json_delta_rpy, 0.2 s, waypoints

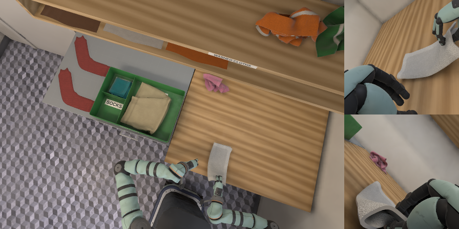R 436 -70 844, 52 5 -86, 85 8 52, 6, tips 13 27 105, 18 47 106, 4 45 106. L 451 107 922, 0 0 -100, -75 67 0, 18, tips 13 -24 104, 17 -55 105, 3 -55 105. Base. Camera 452 220 2073, 19 8 -98, 38 -93 0

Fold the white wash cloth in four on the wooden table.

{"right": {"position": {"x": 10.2, "y": 1.1, "z": 13.3}, "rotation": {"roll": -0.7, "pitch": 5.7, "yaw": 0.0}, "grip": 0.00, "thumb": {"thumb_x": -0.1, "thumb_y": 4.1, "thumb_z": -0.9}, "index": {"index_x": 0.0, "index_y": -2.8, "index_z": -1.0}, "middle": {"middle_x": 0.0, "middle_y": -2.0, "middle_z": -0.7}}, "left": {"thumb": {"thumb_x": 0.0, "thumb_y": -0.1, "thumb_z": 0.0}, "index": {"index_x": 0.0, "index_y": 0.1, "index_z": 0.0}, "middle": {"middle_x": 0.3, "middle_y": -0.3, "middle_z": 0.1}}}
